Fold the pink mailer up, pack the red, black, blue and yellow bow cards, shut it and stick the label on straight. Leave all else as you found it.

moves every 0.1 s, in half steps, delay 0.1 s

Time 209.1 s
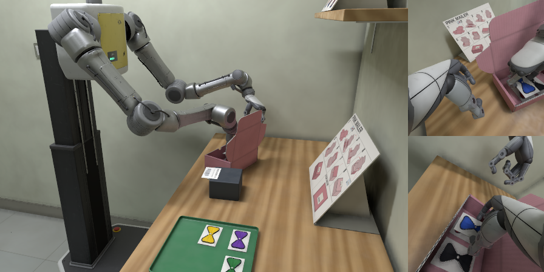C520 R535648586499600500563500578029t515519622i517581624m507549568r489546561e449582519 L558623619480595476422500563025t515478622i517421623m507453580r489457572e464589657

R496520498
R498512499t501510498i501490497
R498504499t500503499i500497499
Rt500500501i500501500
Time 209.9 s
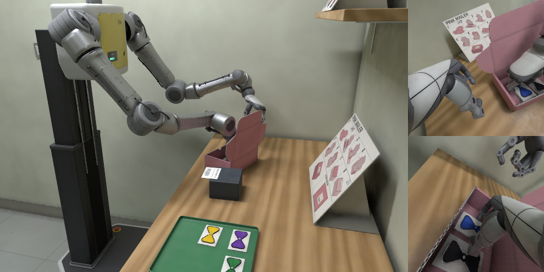C520 R535653587500600500563500578031t514518624i516582624m507549568r489546561e449583520 L558623619480595476422500563025t515478622i517421623m507453580r489457572e464589657

Rm500500506r500499506
Rm500500506r500499506
Rm500499506r500499505
hold
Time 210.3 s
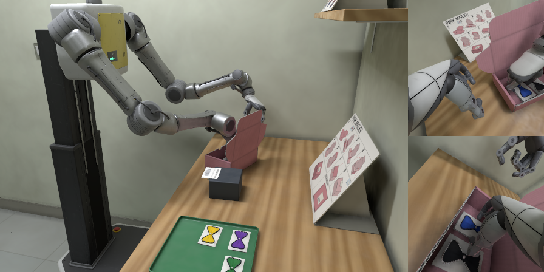C520 R535653587500600500563500578032t514518624i516584625m507548576r489544569e449583520 L558623619480595476422500563025t515478622i517421623m507453580r489457572e464589657

R496494498
R496486498m500500501
R496470498
R496436498
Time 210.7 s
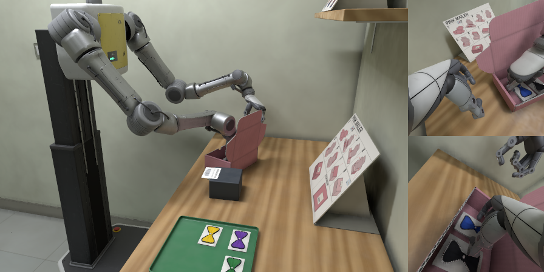C520 R535651587500600500563500578032t514517624i516584625m507547580r489544571e448583519 L558623619480595476422500563025t515478622i517421623m507453580r489457572e464589657

R493406492
R476400476500504500500
R457416455500510500500
R440444434500518500500
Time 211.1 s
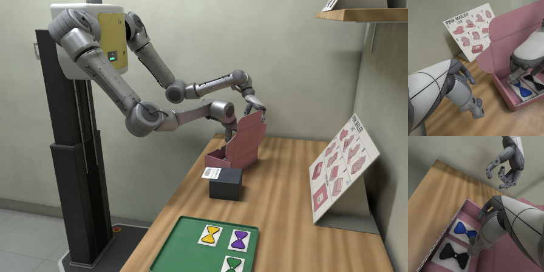C520 R532634584500600500565500576032t514517624i516584625m507547580r489544571e445583509 L558623619480595476422500563025t515478622i517421623m507453580r489457572e464589657

R432466419499522502500
R430480410499526502500
R429482407499526502500i500501501
R431482408499526502500
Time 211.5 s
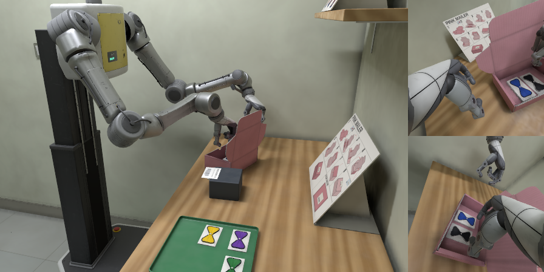C520 R519627567501600500576499565032t514517624i516584625m507547580r489544571e429588496 L558623619480595476422500563025t515478622i517421623m507453580r489457572e464589657

R433480407499526502500
R437478404499528502500
R444478403500528500500
R458480396500528500500
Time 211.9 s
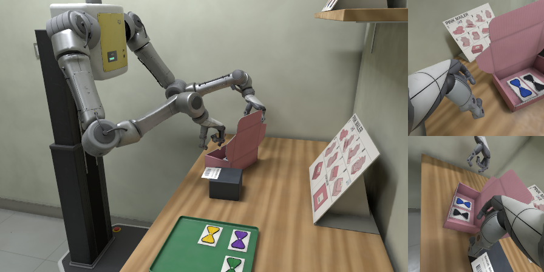C520 R507623548501600500587500549032t514517624i516585626m507547580r489544571e412589485 L558623619480595476422500563025t515478622i517421623m507453580r489457572e465589657

R471488392499528502500t500499501
R486498388499528502500
R498506386499526502500
R506514388499526502500
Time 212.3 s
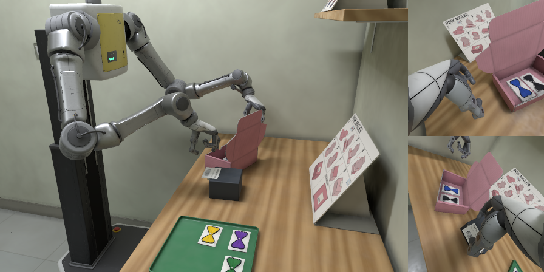C520 R502621526500600501595500532033t514517625i516585626m507547580r489544571e401587476 L558623619480595476422500563025t515478622i517421623m507453580r489457572e465589657

R508520389500528500500
R507524391498528499500
R507524391498528499500
R507526391498526499500
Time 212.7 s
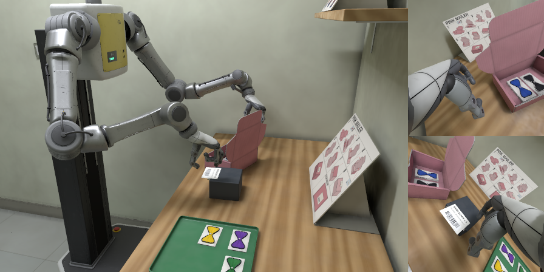C520 R504625503500600501599500513033t514517625i516585626m507547580r489544571e395584472 L558623619480595476422500563025t515478622i517421623m507453580r489457572e465589657

R506528392498526499500
R504530393498528499500
R504530393498528499500
R502530393498528499500
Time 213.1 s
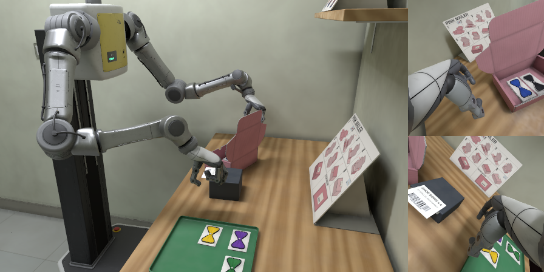C520 R506632481500600501600500494033t514517625i516585626m507547580r489544571e393583470 L558623619480595476422500563025t515478622i517421623m507453580r489457572e465589657

R502530393498526499500
R502530393498526499500
R500528401498526499500
R500518438498518499500
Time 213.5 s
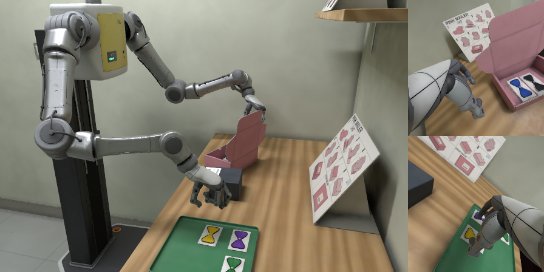C520 R506638458500600501597500475033t514517625i516585626m507547580r489544571e394582470 L558623619480595476422500563025t515478622i517421623m507453580r489457572e465589657

R499506478
hold
hold
hold
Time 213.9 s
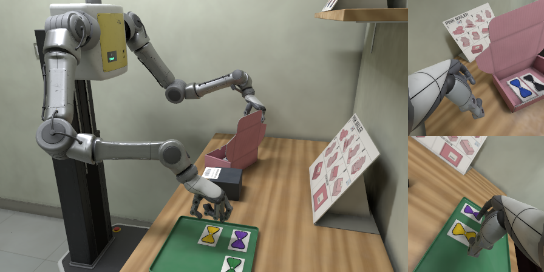C520 R507640453500600501595500470033t514517625i516585626m507547580r489544571e395583470 L558623619480595476422500563025t515478622i517421623m507453580r489457572e464589657

hold
R500498504
R502498505e508496497
hold
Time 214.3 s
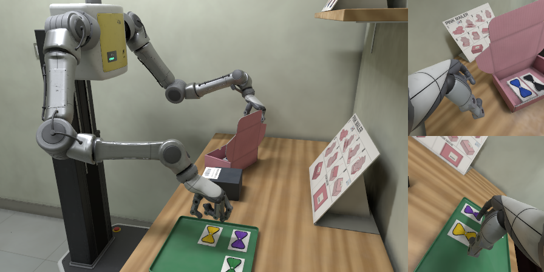C520 R507640453500600500595500470033t514517625i516585626m507547580r489544571e395582470 L558623619480595476422500563025t515478622i517421623m507453580r489457572e465589657

hold
hold
R497522501
R497546501
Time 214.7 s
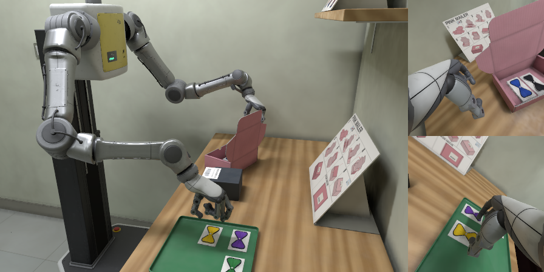C520 R507641453500600500595500470033t514517625i516585626m507547580r489544571e395582470 L558623619480595476422500563025t515478622i517421623m507453580r489457572e465589657

R496562503
R497558501
R497544501
R499528502
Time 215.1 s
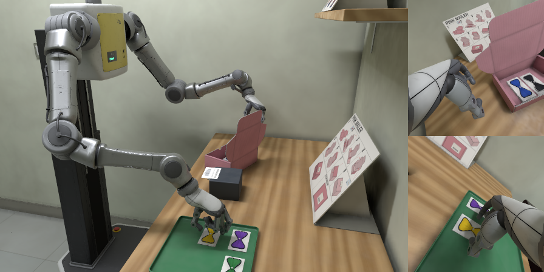C520 R507653453500600501596500470033t514517625i516585626m507547580r489544571e397586474 L558623619480595476422500563025t515478622i517421623m507453580r489457572e465589657

hold
R496504503t500500501i500501501
Rt501502498i500498498
Rt501505498i500495498
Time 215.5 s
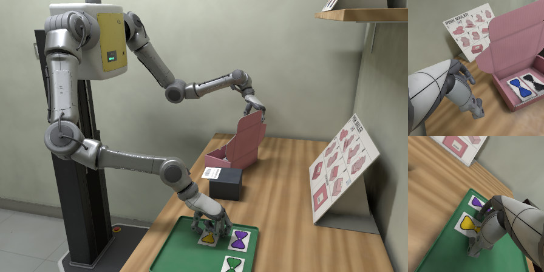C520 R507655453500600500595500470033t514517624i516585625m507547580r489544571e397586475 L558623619480595476422500563025t515478622i517421623m507453580r489457572e465589657

Rt502508498i501491498
Rt501509500i500496500
Rt499500502i500498500
R497500501t500503501i501495499m500500498r500500498
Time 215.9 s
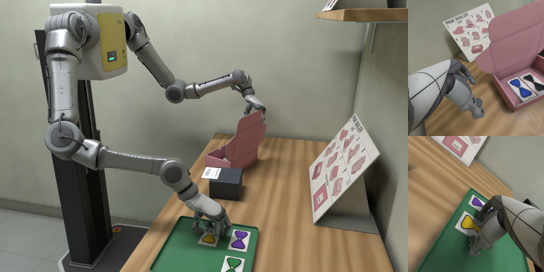C520 R507655453500600500595500470028t515520623i516581624m507547580r489544571e397586475 L558623619480595476422500563025t515478622i517421623m507453580r489457572e465589657

Rt500502500m500500497r500500497
R497494501t500504499i501494498m500500497r500500497
R497480501t500504499m500500497r500500498
R497448501t500505499r500500498
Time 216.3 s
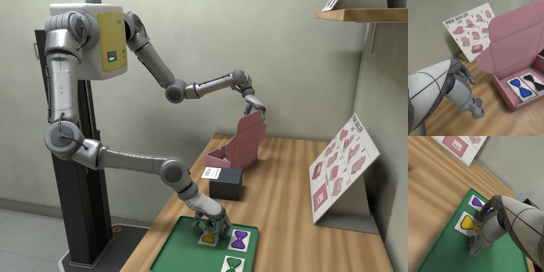C520 R507654453500600500595500470028t514519624i517580623m507547576r489544568e397586474 L558623619480595476422499563025t515478622i517421623m507453580r489457572e465589657

R498420508500498500500t501506499i501494499m500500497
R497418540500488500500t501507498i501493498r500501498
R495432577500478500500t501508498i501492498m500501497r500501498
R494442599500472500500t501509498i501491498r500501498
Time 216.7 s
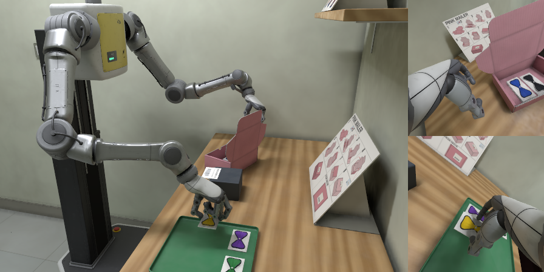C520 R506639460500600500597500477029t514519623i517580624m507547573r489545565e393583470 L558623619480595476422499563025t515478622i517421623m507453580r489457572e464589657

R494442603500472500500t501510498i501490498m500501498r500501498
R494446603501472503500t501511498i501489497m500500498r500501498
R493450605501472503500t501512498m500500498r500500498
R492454607502470501500t501513497i502488496m500500498r500500498
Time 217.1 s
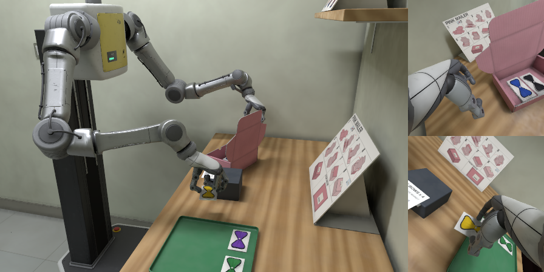C520 R505628481500600499600500496029t514519623i517580624m507548570r489546563e393582469 L558623619480595476422500563025t515478622i517421623m507453580r489457572e465589657

R491458608502470501500
R492462611502470501500
R493466614502472501500
R491474613502472501500t501513497m500501499r500501499
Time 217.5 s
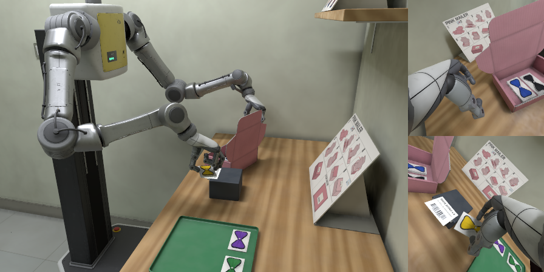C520 R503621503500600500599500517029t514519623i517580624m507548569r489546561e396582470 L558623619480595476422500563025t515478622i517421623m507453580r489457572e465589657

R491478613500472500500
R493486614500472500500
R495492615502472501500
R497498616502470501500
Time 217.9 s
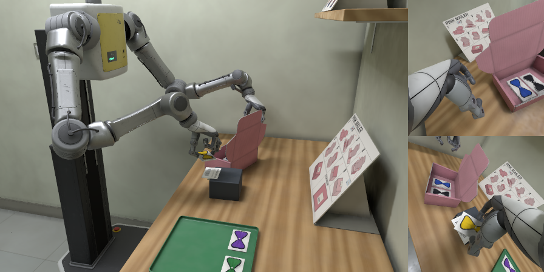C520 R502618526500600499593500535029t514519623i517580624m507549568r489547560e404585475 L558623619480595476422500563025t515478622i517421623m507453580r489457572e465589657

R499504615502470501500
R505514613502472501500
R511520609503472499500
R522526605501472498500
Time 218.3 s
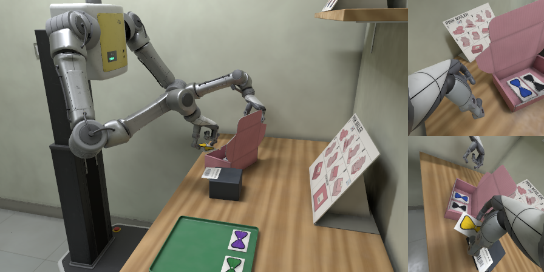C520 R503621549500600500584501554029t514519623i517580624m507549568r489547560e414588484 L558623619480595476422500563025t515478622i517421623m507453580r489457572e465589657

R532530601501472498500
R547534593500472500500
R562534584502472501500
R577530571503472499500
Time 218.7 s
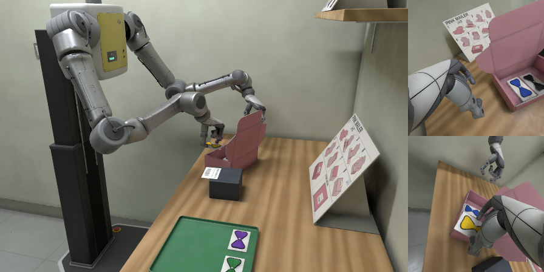C520 R513628568499600499572501570029t514519623i517580624m507549568r489547560e429587495 L558623619480595476422500563025t515478622i517421623m507453580r489457572e464589657

R582522556503474499500
R556510531501484498500
R522502510
hold
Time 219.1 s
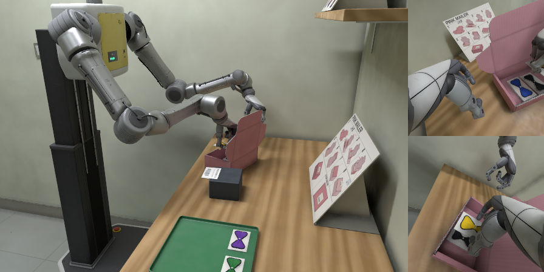C520 R524631577499600499562501578029t514519623i517580624m507549568r489547560e442583501 L558623619480595476422500563025t515478622i517421623m507453580r489457572e464589657

hold
hold
hold
R499500497
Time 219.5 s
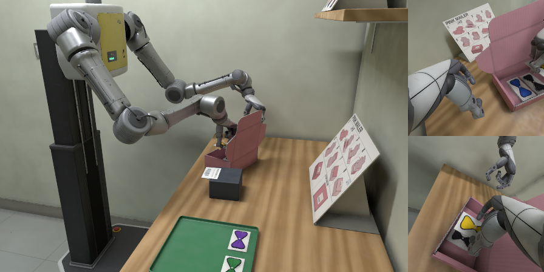C520 R524631576500600500563500578029t514519623i517580624m507549568r489547560e441583501 L558623619480595476422500563025t515478622i517421623m507453580r489457572e464589657

R498500495
hold
hold
hold
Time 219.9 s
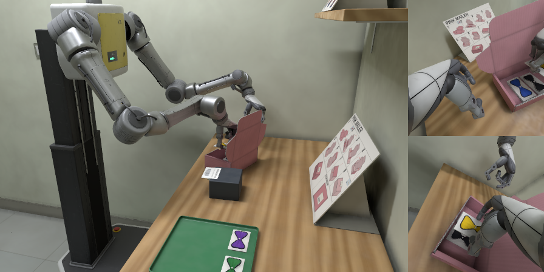C520 R524631576500600500563500578029t514519623i517580624m507549568r489547560e441583501 L558623619480595476422500563025t515478622i517421623m507453580r489457572e464589657

R505530494
R510562487
R508582488
R503578495
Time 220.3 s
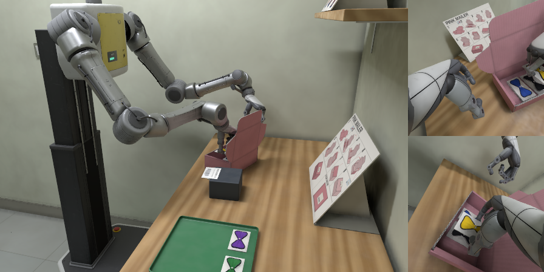C520 R526642574499600500563501578029t514519623i517580624m507549568r489547560e441584503 L558623619480595476422500563025t515478622i517421623m507453580r489457572e464589657

R498560499
R496538498
R497520501
R497510501t502510498i500491497
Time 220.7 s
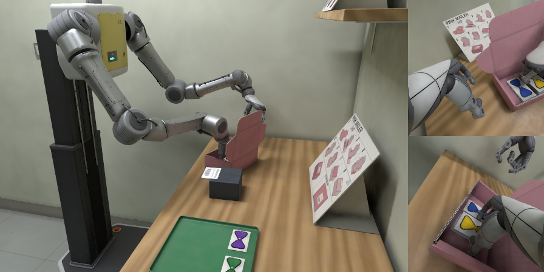C520 R526652574500600500563500578029t514519623i517580624m507549568r489547560e440586506 L558623619480595476422500563025t515478622i517421623m507453580r489457572e464589657

R498502499t501503499i500497499
Rt500500501i501500500
Rt500499501i501501500
Rt500498502
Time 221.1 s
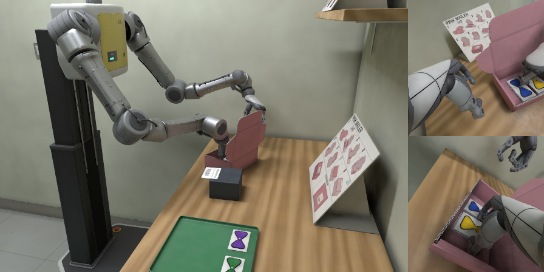C520 R526652574500600500563500578030t514519624i518580624m507549568r489547560e439586506 L558623619480595476422500563025t515478622i517421623m507453580r489457572e464589657

Ri499504501m500499503r500499503
Rt500499500m500498507r500498506
Rt500500499m500498508r500497507
Rm500500506r500498506
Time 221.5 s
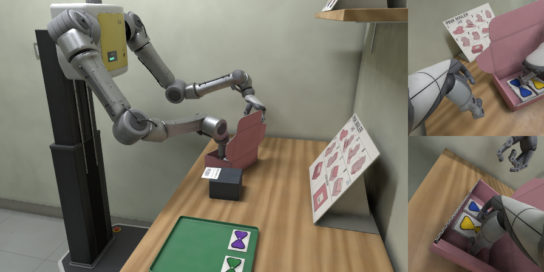C520 R526652574500600500563500578032t514517624i517584625m507547575r489544566e439586506 L558623619480595476422500563025t515478622i517421623m507453580r489457572e464589657

Rm500500505r500499505
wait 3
R497498501
R496496500
hold
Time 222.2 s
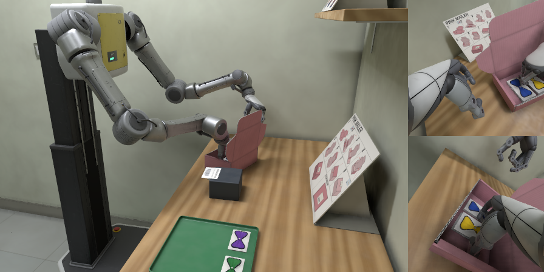C520 R526652574500600500563500578032t514517624i517584625m507547580r489543571e439586506 L558623619480595476422500563025t515478622i517421623m507453580r489457572e464589657

hold
hold
hold
Re520480485
R499498502e535464468
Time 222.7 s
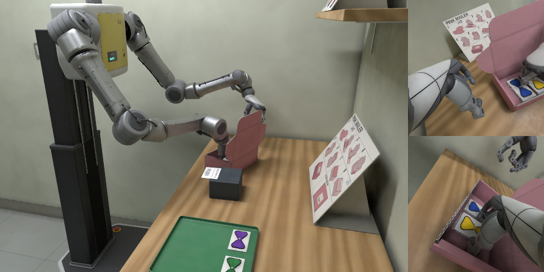C520 R526652574500600500563500578032t514517624i517584625m507547580r489543571e440585505 L558623619480595476422500563025t515478622i517421623m507453580r489457572e464589657

Re544454463
Re541454469
R497498496e536458475
Re521474488
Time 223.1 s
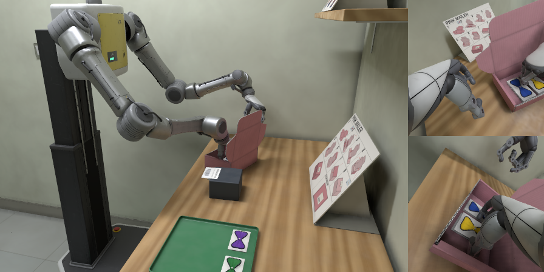C520 R526652574500600499563500578032t514517624i517584625m507547580r489543571e448576498 L558623619480595476422500563025t515478622i517421623m507453580r489457572e464589657

hold
hold
hold
R498486499 L524514476
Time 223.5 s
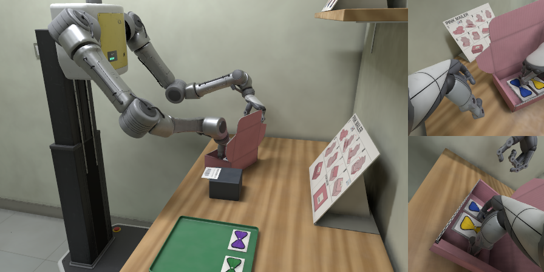C520 R526652574500600500563500578032t514517624i517584625m507547580r489543571e448575498 L558623619480595476422500563025t515478622i517421623m507453580r489457572e464589657

R498468499t500500499i500499499 L550526450
R497436496 L566520434t500499500
R492412494502502501500t500501499i500498499 L569506428t500499500
R485410491502510501500t500502501i500498500 L570494427t500497499i500503499m500500499r500500499
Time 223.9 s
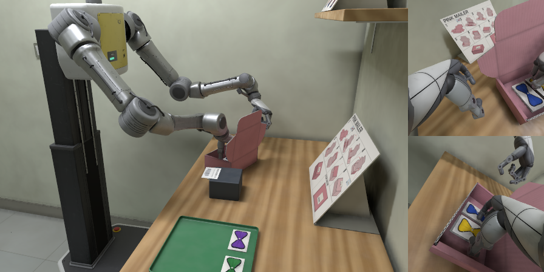C520 R526643574500600500563500578031t514518623i517583624m507547580r489543571e449572493 L569627610479595476423499563025t515478622i517421623m507453580r489457572e476580649

R480430486504520500500t500505500i500495499m500500498r500500498 L569490428t500499500i500501500m500501500
R480460486504526500500t500500501i499500500m500500501r500500501 L562490438m500500501
R485482489505528503500t500500499i500501500r500500501 L555492444m500500501
R489494490505530503500 L544494454
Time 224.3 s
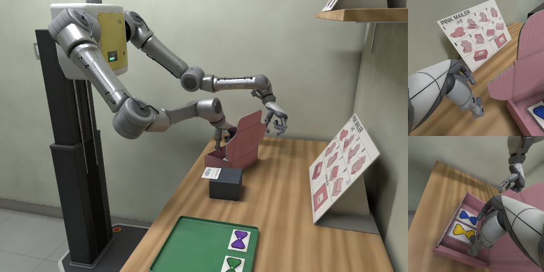C520 R522631571500600503573498568028t515520623i517581623m507547580r489543571e443575489 L582626596479595476423499563023t515476622i517422623m507453581r489457571e491563638

R492496489506532501500 L523492473e546420464
R487498490506536501500 Le517468488
R487498490506538501500t500501500i500497499m500500499r500500499
R486498491504538500500t500499500i500499500r499500500
